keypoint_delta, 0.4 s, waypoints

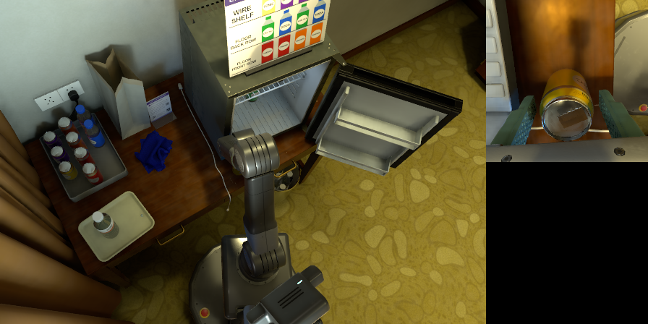R 119 1519 616, -1 100 -1, 53 0 -85, 68. Base. Camera 2343, 8 92 38, 100 -9 0

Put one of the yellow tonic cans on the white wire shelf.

R548512511439483489393485469 B500500500
